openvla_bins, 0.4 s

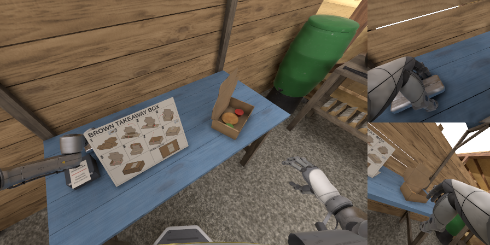R 422 203 602, -11 11 99, -16 -98 9, 67, tips 12 9 134, 25 92 136, 6 93 136, -11 93 131. L -461 101 879, 32 45 84, 53 65 -55, 73, tips 11 -7 134, 25 -97 136, 7 -96 136, -12 -96 132. Base. Camera 762, 0 -65 -76

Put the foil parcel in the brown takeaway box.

128 128 128 128 128 128 167 128 128 128 128 128 128 128 128 128 128 128 128 121 131 126 124 122 130 177 128 128 128 128 129 128 128 128 128 128 128 128 128 128 128
